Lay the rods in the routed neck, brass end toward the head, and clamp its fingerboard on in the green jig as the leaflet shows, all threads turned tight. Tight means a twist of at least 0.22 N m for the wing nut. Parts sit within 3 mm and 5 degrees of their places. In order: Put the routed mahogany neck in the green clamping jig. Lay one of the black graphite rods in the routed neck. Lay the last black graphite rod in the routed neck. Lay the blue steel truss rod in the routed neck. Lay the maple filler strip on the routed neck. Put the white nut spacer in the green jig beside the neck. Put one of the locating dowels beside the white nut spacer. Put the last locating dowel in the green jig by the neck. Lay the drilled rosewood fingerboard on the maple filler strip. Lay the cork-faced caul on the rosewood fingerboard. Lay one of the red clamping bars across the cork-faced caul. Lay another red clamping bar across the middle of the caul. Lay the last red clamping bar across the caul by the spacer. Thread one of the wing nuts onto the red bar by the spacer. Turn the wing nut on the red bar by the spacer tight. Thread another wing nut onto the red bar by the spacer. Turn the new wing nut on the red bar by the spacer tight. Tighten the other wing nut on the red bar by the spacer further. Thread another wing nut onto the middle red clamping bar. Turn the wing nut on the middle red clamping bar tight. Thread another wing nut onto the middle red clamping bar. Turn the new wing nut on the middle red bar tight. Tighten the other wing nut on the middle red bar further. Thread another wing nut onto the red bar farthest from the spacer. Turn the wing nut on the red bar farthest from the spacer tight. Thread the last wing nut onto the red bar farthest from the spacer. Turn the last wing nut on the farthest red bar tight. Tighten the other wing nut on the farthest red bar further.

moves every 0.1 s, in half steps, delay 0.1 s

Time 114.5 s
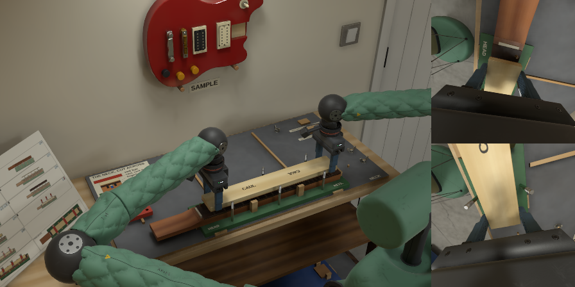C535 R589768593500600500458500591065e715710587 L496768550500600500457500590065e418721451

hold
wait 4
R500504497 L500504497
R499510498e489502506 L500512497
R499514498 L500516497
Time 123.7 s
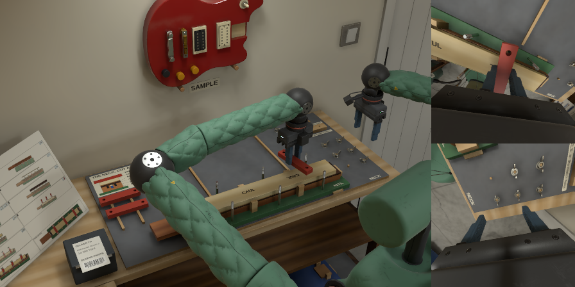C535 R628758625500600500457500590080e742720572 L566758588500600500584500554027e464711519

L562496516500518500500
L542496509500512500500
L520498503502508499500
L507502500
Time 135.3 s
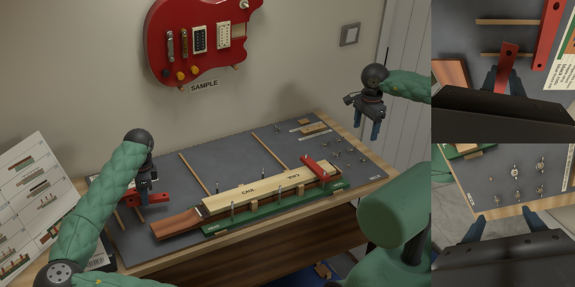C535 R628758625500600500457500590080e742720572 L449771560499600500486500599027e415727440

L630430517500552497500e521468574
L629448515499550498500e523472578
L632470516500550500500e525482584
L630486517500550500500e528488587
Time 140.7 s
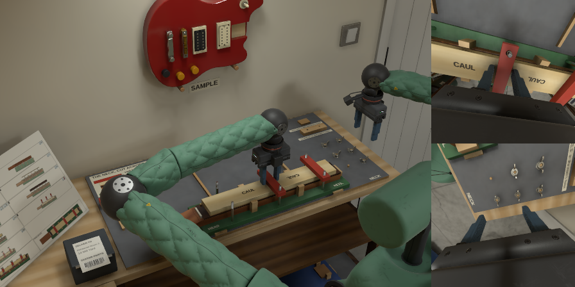C535 R628758625500600500457500590080e742720572 L541768574500600500590500543038e441719497

L500486497
L500478497
L498474497
L498474497
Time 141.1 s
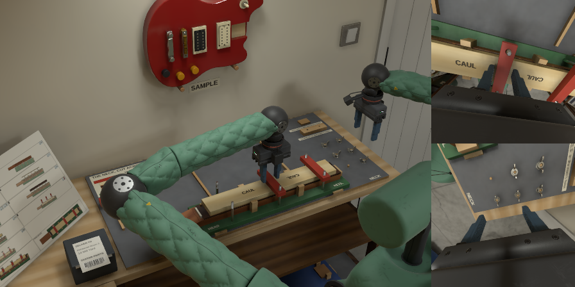C535 R628758625500600500457500590080e742720572 L541765574500600500590500543038e441717497

L492482496500498500500
L483490498500494500500
L463496498500488500500
L442496496502480499500
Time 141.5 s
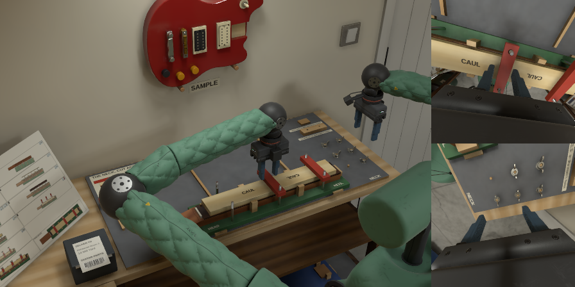C535 R628758625500600500457500590080e742720572 L538762574500600500588500547038e440717495

L416492495502470499500
L396484495500462500506e460504440
L379482496500456500500e459502433
L374482495500454500500e461506432
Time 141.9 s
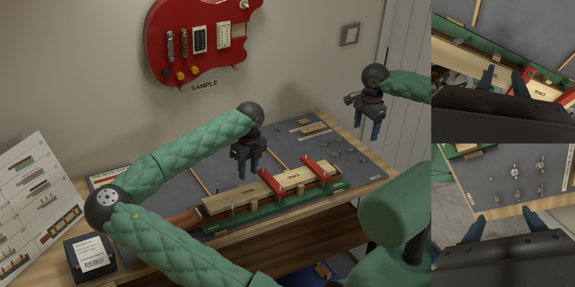C535 R628758625500600500457500590080e742720572 L518760573500600500574500567038e431717482

L366490495500452500500e464512432
L366496495501450502500e469516438
L369510496501450502500e471518442
L369522496500452500500e473522445
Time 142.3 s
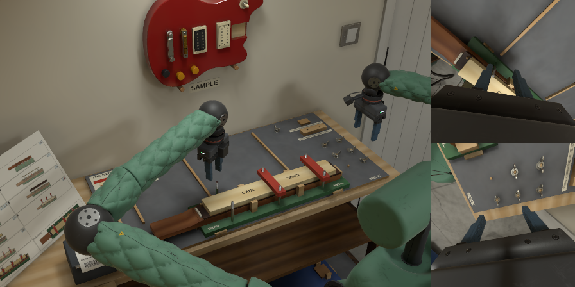C535 R628758625500600500457500590080e742720572 L491760573500600500546500589044e424720466

L365542494500452500500e473532445
L368554494500452500500e478536454
L366548495500450500500
L368528497500452503500
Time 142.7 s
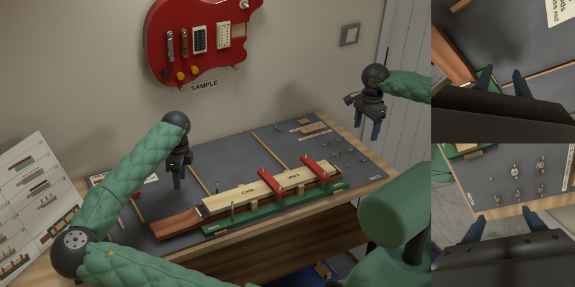C535 R628758625500600500457500590080e742720572 L463770572501600500512500599044e418726453

L369512496500452503500
L368506494501452502500e493508478
L374504495501454502500
L384502495501458502500
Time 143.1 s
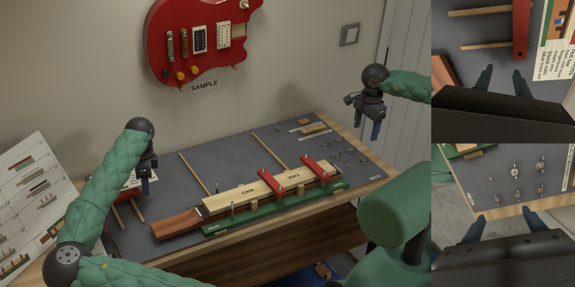C535 R628758625500600500457500590080e742720572 L437773571500600500479500598044e416728446

L403502498500464500500
L426500498500472500500
L452498499501482502500
L473498498501490502500
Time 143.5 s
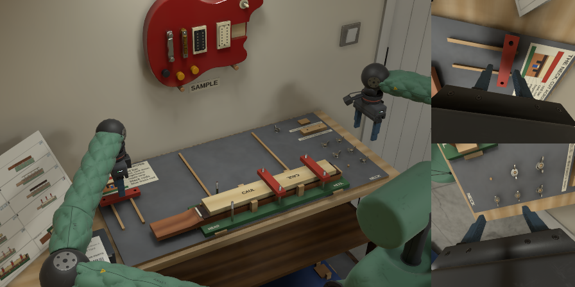C535 R628758625500600500457500590080e742720572 L420773571501600500459500591044e415730444

hold
L499496498
L502496499
hold
hold
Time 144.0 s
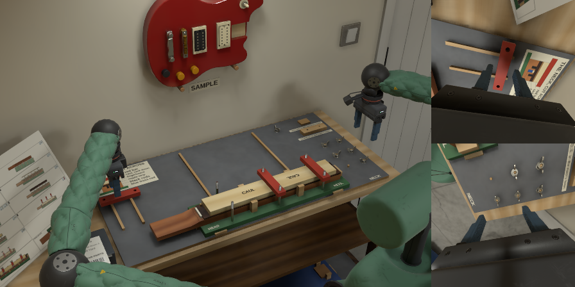C535 R628758625500600500457500590080e742720572 L419773571500600500458500591044e415730444

hold
hold
L502496499
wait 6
L502508499500500500494e504496515
L502518499e502502513
L503524498
L502524499
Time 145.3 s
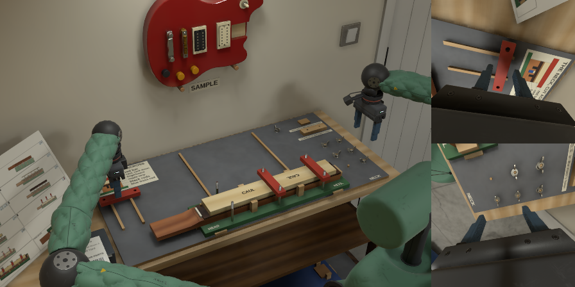C535 R628758625500600500457500590080e742720572 L419776571500600500458500591038e415730444

L502524499
L500522497
L500512497
L500502497500500500462
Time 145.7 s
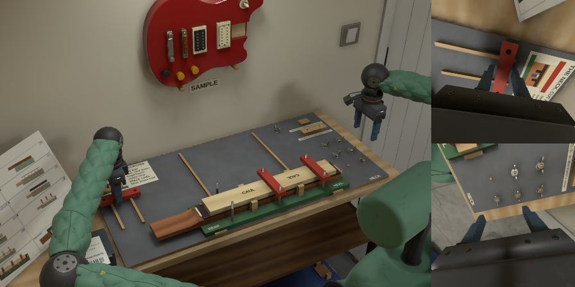C535 R628758625500600500457500590080e742720572 L419781571500600500458500591038e415732444

hold
hold
hold
hold
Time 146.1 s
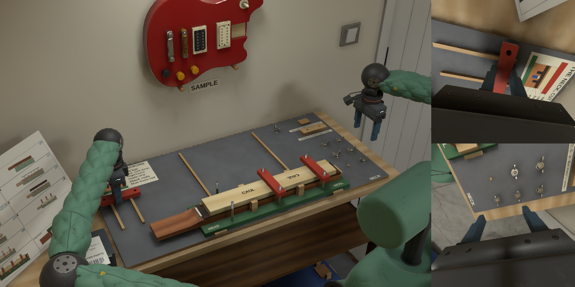C535 R628758625500600500457500590080e742720572 L419781571500600500458500591027e415732444

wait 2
L500490500
L500484500
L502480499
L503480498
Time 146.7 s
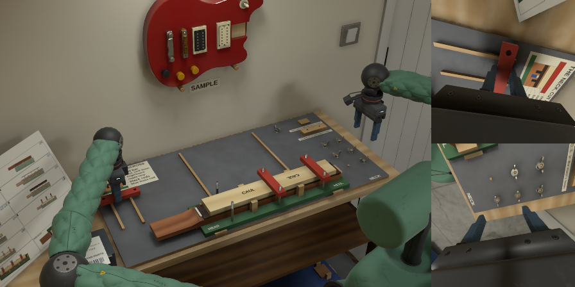C535 R628758625500600500457500590080e742720572 L419780571500600500458500591027e415731444

L511486494500504500500
L522492493500510500500
L543496490500522500500
L560494487500532500500e502496506
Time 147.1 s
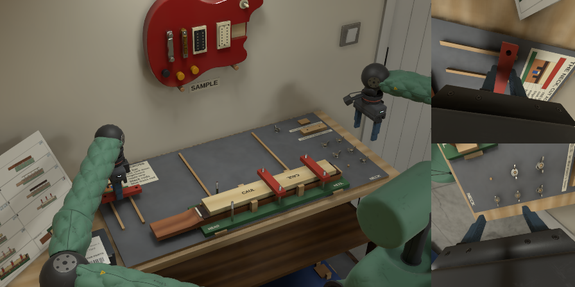C535 R628758625500600500457500590080e742720572 L422778570500600500462500593027e415731444

L585482483500546500500
L604466479500554500500
L620450477500562500500
L626440475500566500500e508478524
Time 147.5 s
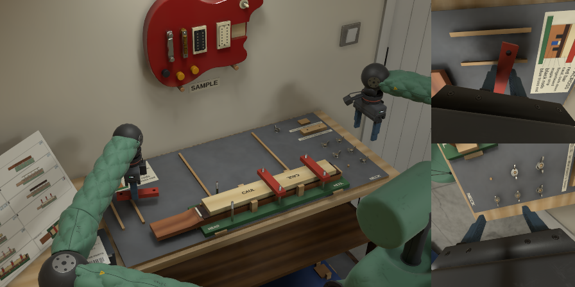C535 R628758625500600500457500590080e742720572 L440774567499600500495500600027e415729443

L626450475499566498500e510478530
L628462477499566498500e510482533
L625470476499566498500e512488543
L626464475499568498500e514482545
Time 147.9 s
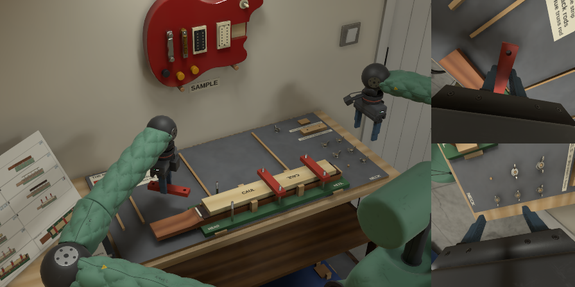C535 R628758625500600500457500590080e742720572 L466765563499600500541500591027e417724448

L625464473499566498500
L622462476499564498500
L609472478499558498500
L587484482500546500500
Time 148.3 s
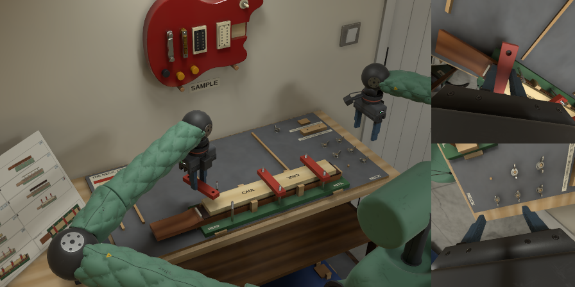C535 R628758625500600500457500590080e742720572 L492758558500600500578500563027e420720457

L565494486500534500500
L544496489500524497500e512496529
L524500492500514497500
L509502496
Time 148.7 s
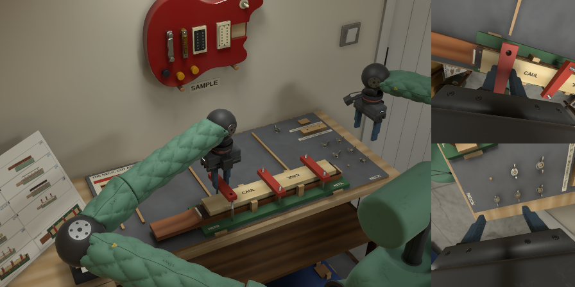C535 R628758625500600500457500590080e742720572 L504757556500600500590500544027e422719461

L502506499
L499506498
hold
hold
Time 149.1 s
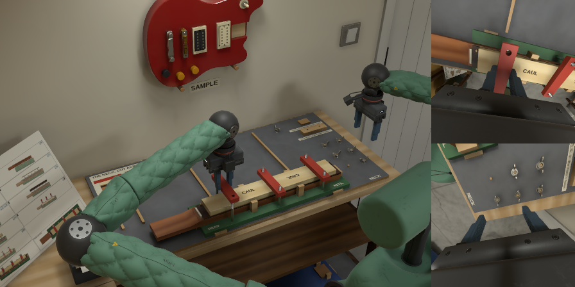C535 R628758625500600500457500590080e742720572 L504759556500600500590500543027e422720462

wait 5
L498498497
hold
L498498497
hold
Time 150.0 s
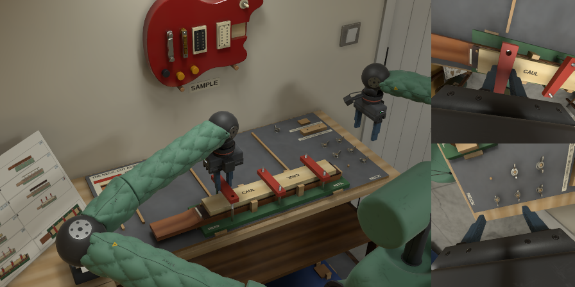C535 R628758625500600500457500590080e742720572 L504759556500600500590500543027e422720461

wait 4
L499502496
L499508496500502500500
L500514497
L500518497
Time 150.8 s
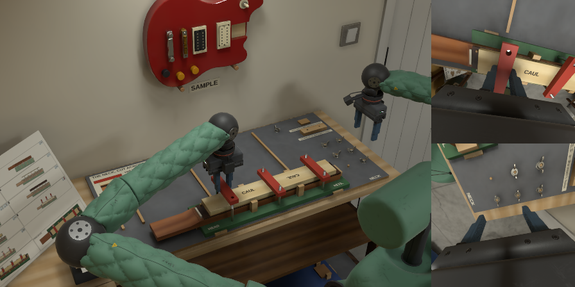C535 R628758625500600500457500590080e742720572 L504761556500600500591500542027e422721461

L500526497
L498530497
L499526498
L499516498
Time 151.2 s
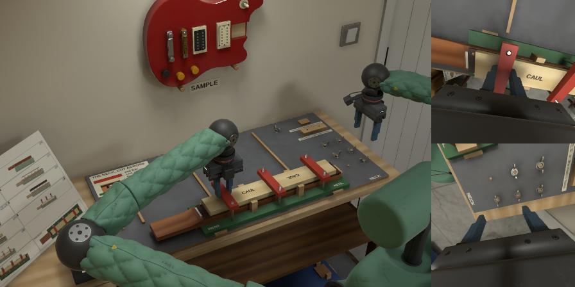C535 R628758625500600500457500590080e742720572 L504767556500600500591500542027e421724461

L500506497
hold
hold
hold
R498492497 L498498497500500500511
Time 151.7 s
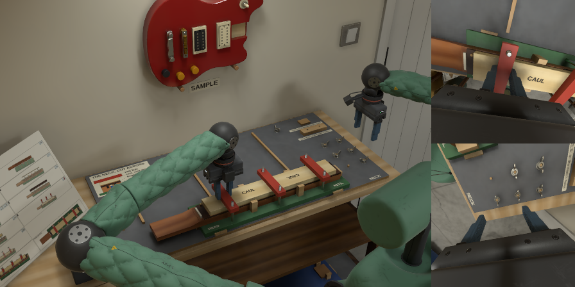C535 R628758625500600500457500590080e742720572 L504768556500600500591500542027e421724462

R498486497
R499482498 L499490498
R499484498500498500500 L500480497
R488490504500492500500 L500474497
